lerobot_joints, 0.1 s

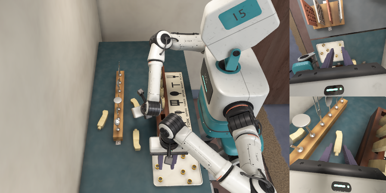R joints 110 -13 -123 85 -80 93 -23, 440 -58 18, 23 -59 -77, -93 -36 0, 44. L joints 148 72 -124 119 -65 101 -46, 341 340 179, 0 0 -100, 100 0 0, 32. Torso joints 256. Base. Camera 438 804 1106, -2 -66 -75, -100 3 0
{"right_j1.pos": 110.2, "right_j2.pos": -12.6, "right_j3.pos": -123.1, "right_j4.pos": 85.3, "right_j5.pos": -80.0, "right_j6.pos": 93.0, "right_j7.pos": -23.0, "right_grip.pos": 34, "left_j1.pos": 148.2, "left_j2.pos": 71.8, "left_j3.pos": -124.3, "left_j4.pos": 118.8, "left_j5.pos": -65.2, "left_j6.pos": 101.4, "left_j7.pos": -45.8, "left_grip.pos": 25, "t1.pos": 256.4, "forward.pos": 0.0, "left.pos": 0.0, "turn_left.pos": 0.0}

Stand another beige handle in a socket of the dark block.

{"right_j1.pos": 110.2, "right_j2.pos": -12.6, "right_j3.pos": -123.1, "right_j4.pos": 85.2, "right_j5.pos": -79.9, "right_j6.pos": 93.0, "right_j7.pos": -23.0, "right_grip.pos": 17, "left_j1.pos": 148.2, "left_j2.pos": 71.8, "left_j3.pos": -124.3, "left_j4.pos": 118.8, "left_j5.pos": -65.2, "left_j6.pos": 101.4, "left_j7.pos": -45.9, "left_grip.pos": 25, "t1.pos": 256.4, "forward.pos": 0.0, "left.pos": 0.0, "turn_left.pos": 0.0}
